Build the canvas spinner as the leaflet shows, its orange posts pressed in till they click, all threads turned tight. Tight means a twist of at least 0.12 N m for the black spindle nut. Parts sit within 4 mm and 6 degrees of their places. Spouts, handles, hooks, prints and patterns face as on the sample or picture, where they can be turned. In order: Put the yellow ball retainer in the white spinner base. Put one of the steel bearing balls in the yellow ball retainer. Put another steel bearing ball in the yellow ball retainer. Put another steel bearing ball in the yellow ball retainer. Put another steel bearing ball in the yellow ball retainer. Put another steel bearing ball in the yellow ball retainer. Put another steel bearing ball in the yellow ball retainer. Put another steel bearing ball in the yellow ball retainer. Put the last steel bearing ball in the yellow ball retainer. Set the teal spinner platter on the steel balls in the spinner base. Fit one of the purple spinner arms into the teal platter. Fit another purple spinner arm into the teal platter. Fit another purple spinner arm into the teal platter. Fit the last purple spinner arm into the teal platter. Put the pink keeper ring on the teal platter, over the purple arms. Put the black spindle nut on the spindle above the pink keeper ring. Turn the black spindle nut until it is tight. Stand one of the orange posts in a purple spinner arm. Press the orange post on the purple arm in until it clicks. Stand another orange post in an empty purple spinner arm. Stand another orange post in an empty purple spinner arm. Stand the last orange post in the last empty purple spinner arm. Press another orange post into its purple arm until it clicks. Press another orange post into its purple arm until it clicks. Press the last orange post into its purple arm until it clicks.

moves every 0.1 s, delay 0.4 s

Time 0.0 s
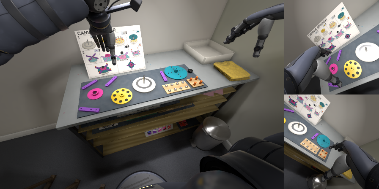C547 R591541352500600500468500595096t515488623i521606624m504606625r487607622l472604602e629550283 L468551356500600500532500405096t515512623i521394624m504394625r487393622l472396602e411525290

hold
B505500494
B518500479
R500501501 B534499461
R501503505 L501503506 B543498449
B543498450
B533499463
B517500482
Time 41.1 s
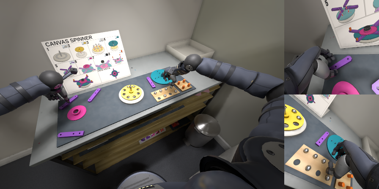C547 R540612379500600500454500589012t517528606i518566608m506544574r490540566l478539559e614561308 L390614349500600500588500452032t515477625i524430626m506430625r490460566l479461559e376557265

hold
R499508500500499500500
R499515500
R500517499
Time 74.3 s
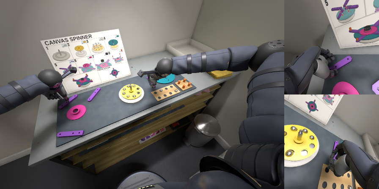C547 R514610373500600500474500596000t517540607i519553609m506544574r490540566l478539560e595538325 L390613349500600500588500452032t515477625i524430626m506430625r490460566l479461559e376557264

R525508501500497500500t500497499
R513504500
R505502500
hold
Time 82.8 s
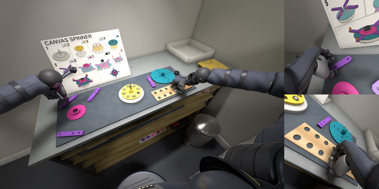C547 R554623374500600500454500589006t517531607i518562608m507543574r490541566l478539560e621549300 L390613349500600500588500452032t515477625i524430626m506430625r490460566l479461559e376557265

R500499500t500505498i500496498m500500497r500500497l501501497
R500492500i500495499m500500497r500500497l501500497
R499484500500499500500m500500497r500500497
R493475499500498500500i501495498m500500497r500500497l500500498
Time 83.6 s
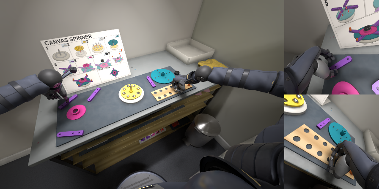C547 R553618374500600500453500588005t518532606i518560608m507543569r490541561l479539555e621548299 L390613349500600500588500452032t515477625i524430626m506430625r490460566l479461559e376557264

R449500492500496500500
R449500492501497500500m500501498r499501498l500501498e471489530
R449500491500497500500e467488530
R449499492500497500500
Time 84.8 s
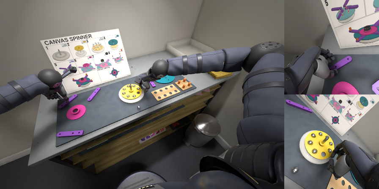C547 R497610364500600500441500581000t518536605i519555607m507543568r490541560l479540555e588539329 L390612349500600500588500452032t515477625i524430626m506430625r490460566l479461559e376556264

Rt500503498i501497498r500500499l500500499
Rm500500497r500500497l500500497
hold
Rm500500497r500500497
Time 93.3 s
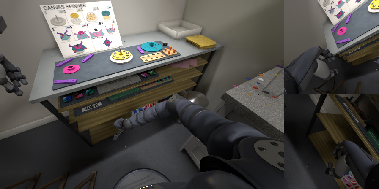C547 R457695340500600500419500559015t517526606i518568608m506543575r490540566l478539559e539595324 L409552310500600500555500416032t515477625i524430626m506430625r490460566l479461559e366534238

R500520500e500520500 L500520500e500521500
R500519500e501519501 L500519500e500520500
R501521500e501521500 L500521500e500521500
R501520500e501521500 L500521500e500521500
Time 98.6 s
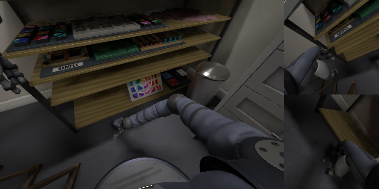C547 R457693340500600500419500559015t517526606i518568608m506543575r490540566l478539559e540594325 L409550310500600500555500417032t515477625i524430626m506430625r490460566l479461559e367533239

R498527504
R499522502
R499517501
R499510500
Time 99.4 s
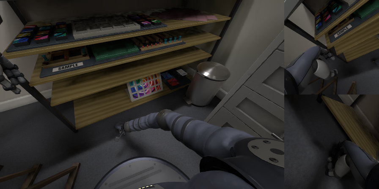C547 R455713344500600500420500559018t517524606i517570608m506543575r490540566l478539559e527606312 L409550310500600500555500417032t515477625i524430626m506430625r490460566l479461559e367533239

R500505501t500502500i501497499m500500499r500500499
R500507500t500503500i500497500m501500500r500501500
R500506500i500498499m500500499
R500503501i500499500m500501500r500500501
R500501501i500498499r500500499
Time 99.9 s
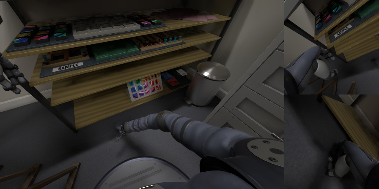C547 R455713344500600500420500559018t517524606i517570608m506543575r490540566l478539559e526607311 L409550310500600500555500417032t515477625i524430626m506430625r490460566l479461559e367533239

Ri500500501m500500501r500499500
hold
Rt500503500i500496500r500500501
Rt500505500i500495500
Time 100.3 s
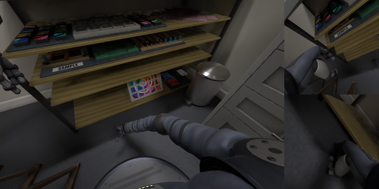C547 R455715344500600500420500559013t517527606i517567607m506543574r490541566l478539559e524608308 L409550310500600500555500417032t515477625i524430626m506430625r490460566l479461559e367533239

Ri501495500
Ri500495500
Rt500499500i500499499
Rt500499499i500497498m500500499r500500499l500500499
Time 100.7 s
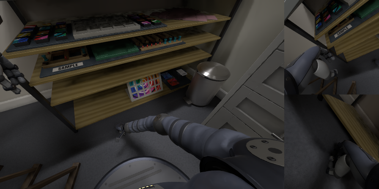C547 R455716344500600500420500559011t517528606i517565608m506543575r490540566l478539559e524608308 L409550310500600500555500417032t515477625i524430626m506430625r490460566l479461559e367533239

Rt501501499m500500497r500500497l501500497
R500497500t501503499i501497499
R500494500m500500497r500500497
R500492501i501497499m500500497r500500497l500500498
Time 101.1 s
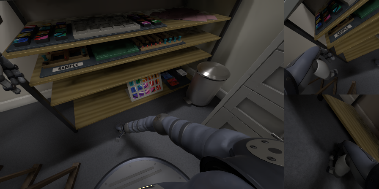C547 R455716344500600500420500559008t517530606i518562608m506543574r490540566l478539559e524608308 L409550310500600500555500417032t515477625i524430626m506430625r490460566l479461559e367533239

R500493500m500500497r500500497
R500496499t500503499i500496499m500500497l500501498
Rm500500497r500501498
hold
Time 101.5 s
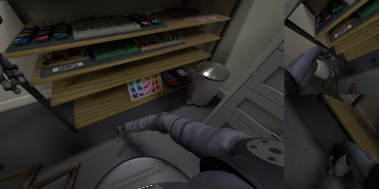C547 R455713344500600500420500559006t518531606i519561608m506543571r490540563l479539556e526607311 L409550310500600500555500417032t515477625i524430626m506430625r490460566l479461559e367533239

hold
R500499500 L500499500
R500495500e501497498 L500496500e500495499
R500491501e501492498 L500490500e500490499
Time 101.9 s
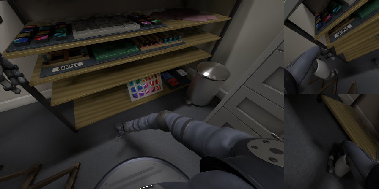C547 R455713344500600500420500559006t518531606i518561608m506543567r490540560l479540554e527607312 L409550310500600500555500417032t515477625i524430626m506430625r490460566l479461559e367533239

R500486500e500486499 L500485499e500486499
R500482499e500482500 L500482500e500483500
R500477500e502478501 L501478500e500479500
R500474500e504476504 L501474500e501477501
R500475500e504477504 L500475500e500478500
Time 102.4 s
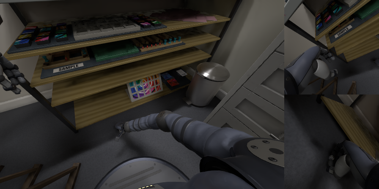C547 R455712344500600500420500559006t518531607i518561608m506543567r490541560l479540554e527607311 L409550310500600500555500417032t515477625i524430626m506430625r490460566l479461559e367533239

R500478500e502479502 L500479500e500480500
R500482500e499481499 L500482500e500481499
R500481500e500481500 L500481500e500481500
R500481500e500481500 L500481500e500482500
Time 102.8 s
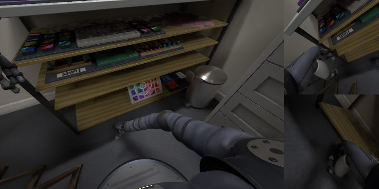C547 R455711344500600500420500559006t518531607i518561608m506543567r490541560l479540554e529605313 L409548310500600500555500417032t515477625i524430626m506430625r490460566l479461559e367531239

R501481501e500481500 L501482500e500482500
R500482500e499481499 L500482500e500481499
R500482500e499481499 L500481500e500481499
R500481499e500481499 L500481499e500482500
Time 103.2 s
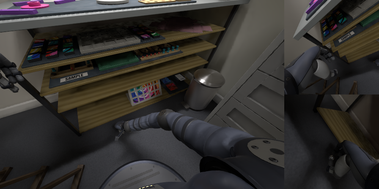C547 R455711344500600500420500559006t518531607i518561608m506543567r490541560l479540554e529605313 L409548310500600500555500417032t515477625i524430626m506430625r490460566l479461559e367531239

R500479500e501480500 L500480500e500481500
R500480500e500480500 L500480500e500480499
R500480500e501479501 L501479500e500480500
R500480500e501480501 L501480500e500481500
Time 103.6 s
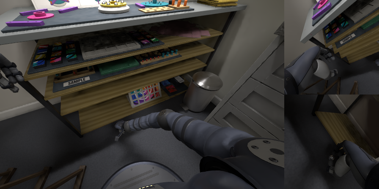C547 R455711344500600500420500559006t518531607i518561608m506543567r490541560l479540554e528606313 L409548310500600500555500417032t515477625i524430626m506430625r490460566l479461559e367532239

R501481501e500481500 L500482500e500482500
R500481500e500481499 L500481500e499481499
R500481499e500480499 L500480500e500481499
R500481499e499480499 L500481500e500481499
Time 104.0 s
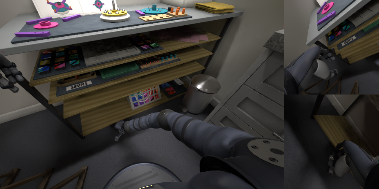C547 R455711344500600500420500559006t518531607i518561608m506543567r490541560l479540554e529606313 L409548309500600500555500417032t515477625i524430626m506430625r490460566l479461559e367532239

R500480500e499480500 L500481500e500481499
R500480500e500480500 L500481500e500481499
R500480501e500480500 L500480499e500481500
R500480500e500480500 L500480500e500481500
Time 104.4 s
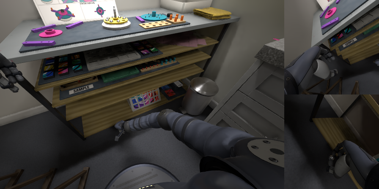C547 R455711344500600500420500559006t518531607i518561608m506543567r490541560l479540554e529606313 L409548310500600500555500417032t515477625i524430626m506430625r490460566l479461559e367532239

R500482500e499481498 L500482500e500481499
R500485500e496483495 L501485500e499482498
R500490500e495488495 L501490500e499487498
Re498494497 L500495500
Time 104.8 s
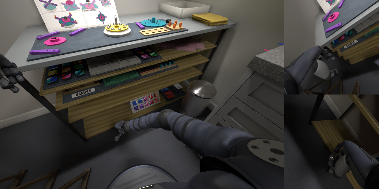C547 R455711344500600500420500559006t518531607i518561608m506543567r490541560l479540554e528605313 L409549309500600500555500417032t515477625i524430626m506430625r490460566l479461559e367531239

hold
hold
hold
Rt499502498m500501500r499501499l500501499
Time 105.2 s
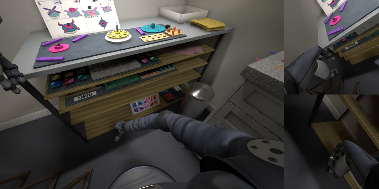C547 R455713344500600500420500559006t518531607i518561608m506543567r490541560l479540554e527607311 L409550310500600500555500416032t515477625i524430626m506430625r490460566l479461559e367533239

R500499500
R500497500 L500498500
R500494500e500494500 L500495500e500495500
R500489500e499489499 L500490500e500490500
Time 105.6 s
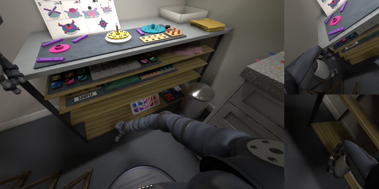C547 R455713344500600500420500559006t518531607i518561608m506543567r490541560l479540554e527607311 L409550310500600500555500417032t515477625i524430626m506430625r490460566l479461559e367533239

R499485499e499484499 L500485499e500485499
R500481499e501482501 L500480499e500482500
R500476500e503478503 L501476500e500479501
R501474501e504476504 L501475500e501477501
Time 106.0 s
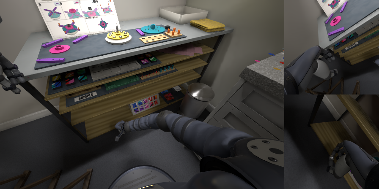C547 R455713344500600500420500559006t517532606i518561608m506544567r490542559l478541553e527608311 L409550310500600500555500417032t515477625i524430626m506430625r490460566l479461559e367533239

R500476500e503477503 L500476500e500478500
R500478500e501479502 L500478500e500480500
R500481500e499480500 L500481500e500481500
R500481500e500480500 L500481500e500481500
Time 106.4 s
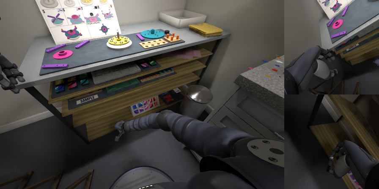C547 R455711344500600500420500559006t517532606i518561608m506544567r490542559l478541553e528608312 L409549309500600500555500417032t515477625i524430626m506430625r490460566l479461559e367534239

R500481500e500481500 L500481500e500481499
R500481501e500481500 L501481500e500481500
R500481500e500481499 L501482500e500482500
R500479499e501480500 L500480500e500481500
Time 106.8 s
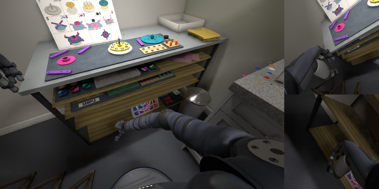C547 R455711344500600500420500559006t517532606i518561608m506544567r490542559l478541553e528607313 L409549309500600500555500417032t515477625i524430626m506430625r490460566l479461559e367533239

R501480500e500480500 L500479500e500480499
R500481500e499480499 L500480499e500480499
R500480500e500480500 L500480499e500480499
R500480500e500480500 L500480500e500480500
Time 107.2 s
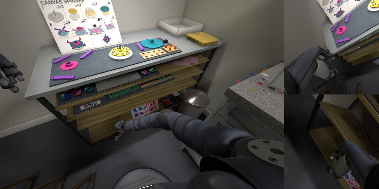C547 R455711344500600500420500559006t517532606i518561608m506544567r490542559l478541553e528607313 L409549310500600500555500416032t515477625i524430626m506430625r490460566l479461559e367533239

R500479500e501480501 L500480500e500480500
R500480500e500480500 L501481500e500481500
R500481501e500480499 L500481500e500481500
R500481500e500481499 L500481500e500481500
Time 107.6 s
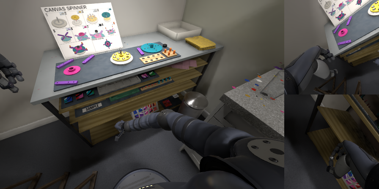C547 R455711344500600500420500559006t517532606i518561608m506544567r490542559l478541553e529607313 L409548309500600500555500417032t515477625i524430626m506430625r490460566l479461559e367533239

R500481499e500481499 L500481500e500481500
R501480500e500480500 L500480500e500480500
R500480500e500479500 L500479500e500480500
R500479500e500479501 L500479500e500480500
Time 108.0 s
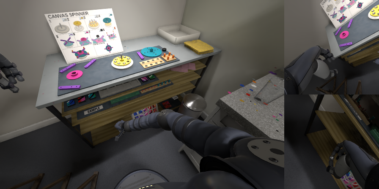C547 R455711344500600500420500559006t517532606i518561608m506544567r490542559l478541553e528607313 L409549309500600500555500417032t515477625i524430626m506430625r490460566l479461559e367533239

R500480500e500480500 L501480500e500480500
R500483500e498482497 L501483500e499481499
R500487500e494485494 L501488500e499484498
R500492500e496490496 L500493499e499490498
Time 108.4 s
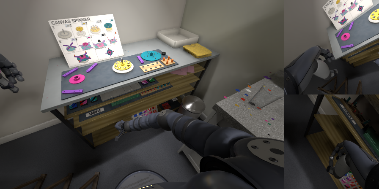C547 R455711344500600500420500559006t517532606i518561608m506544567r490542559l478541553e528607313 L408549310500600500555500417032t515477625i524430626m506430625r490460566l479461559e367533239

Re499496499
hold
L500498501
hold
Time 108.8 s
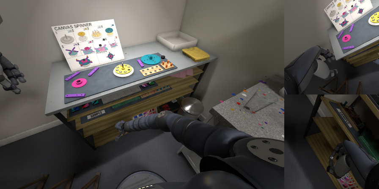C547 R455713344500600500420500559006t517532606i518561608m506544567r490542559l478541553e527607311 L409551309500600500555500416032t515477625i524430626m506430625r490460566l479461559e366533239

hold
R503492500500501500500 L501504506500498500500
R506483501 L503509514500495500500
R509470504500502501500 L505515525500491500500
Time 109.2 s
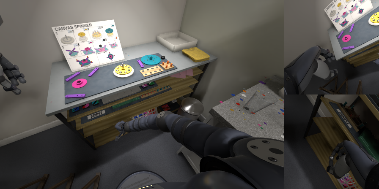C547 R455713344500600500420500559006t517532606i518561608m506544567r490542559l478541553e527607311 L409550309500600500555500417032t515477625i524430626m506430625r490460566l479461559e367533239

R512461504500503501500e533476528 L507520534500488500500
R515455504500504500500 L508524539500486500500e514494533
R516452504499504500500 L507525541500485500500e518492535
R516451504499504500500 L507524541501485500500e520498537
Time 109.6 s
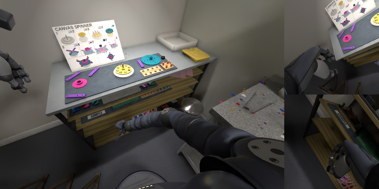C547 R457708345500600500420500560006t517532606i518561608m506544567r490542559l478541553e532605315 L409553314500600500559500419032t515477625i524430626m506430625r490460566l479461559e368533242

R516451504499503500500 L508525541501485500500e523504539
R516452504499503499500 L507526541501484501500e525506538
R516452505499504499500 L507526542500484501500
R516452505500504500500 L507526542500485500500
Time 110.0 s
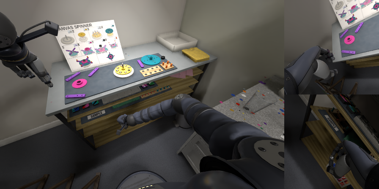C547 R463688347499600501424499565006t517532606i518561608m506544567r490542559l478541553e546594326 L412564331500600499575499434032t515477625i524430626m506430625r490460566l479461559e374531256

R516452506500503500500 L507527540501486500500
R517453508499503500500e521467506 L507530534501488500500
R517452509499504500500e519464505 L505533527501490500500
R517453509499504499500 L503535518501493500500
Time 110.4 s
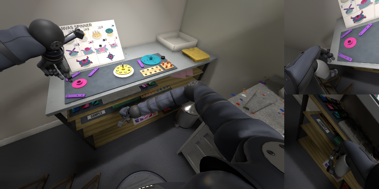C547 R471664349499600501428499570006t517532606i518561608m506544567r490542559l478541553e561578333 L416576351500600499590500456032t515477625i524430626m506430625r490460566l479461559e388535277

R517453510500504499500 L501534510501496500500
R518453511500504500500 L500528504
R518454511500503500500 L501519501
R518454512499503500500e520470494 L501509500e500504500
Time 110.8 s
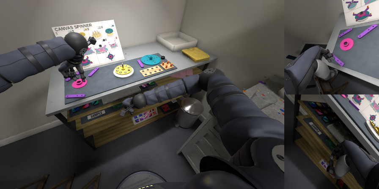C547 R478644352500600500432500574006t517532606i518561608m506544567r490542559l478541553e570563335 L418590363500600499595500470032t515477625i524430626m506430625r490460566l479461559e399542287

R518454513499504500500e518470493 Le500498500
R518457513500504499500
R516461512500503499500
R513470509500502500500
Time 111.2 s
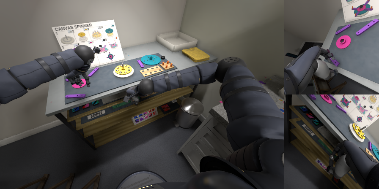C547 R486623358499600500436499577006t517532606i518561608m506544567r490542559l478541553e580551333 L418599365500600500596500471032t515477625i524430626m506430625r490460566l479461559e400547288

R508480506
R504491503500501500500
hold
hold
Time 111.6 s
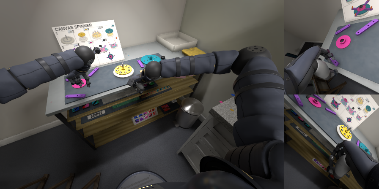C547 R493607363500600500440500580006t517532606i518561608m506544567r490542559l478541553e587543329 L418599365500600500596500471032t515477625i524430626m506430625r490460566l479461559e400547288

hold
hold
Rt500501500 B507500500
B518500500
L499502502 B532500499
